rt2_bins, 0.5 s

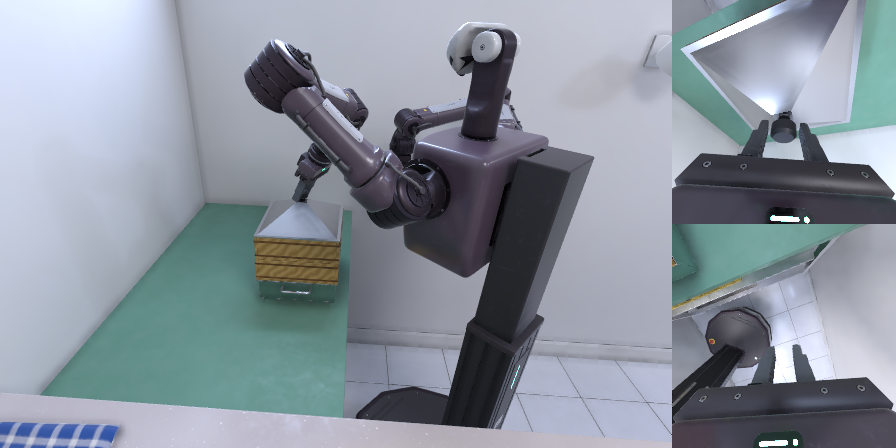R 413 -225 169, 1 0 -100, 49 -87 0, 24. L 451 163 292, 40 16 -90, -37 93 0, 43. Base. Camera -313 749 715, 64 -61 -47, -67 -74 3

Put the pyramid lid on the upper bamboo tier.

0 128 128 128 128 128 128 200 127 129 139 127 128 128 129 128 128 128
